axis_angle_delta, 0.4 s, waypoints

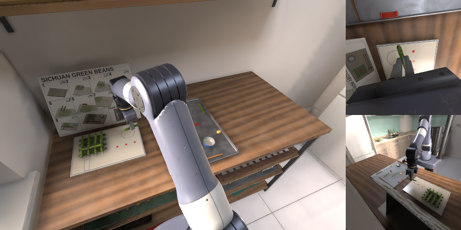R 581 158 89, -1 -1 -100, -97 -23 1, 10. Base. Camera 20 129 674, 68 -22 -70, -30 -95 0

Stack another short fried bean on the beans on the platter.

position: 0.4 14.6 -0.3; rotation: 0.02 -0.08 -1.00 8.0; gripper: 0.7
base: 0.0 0.0 0.0
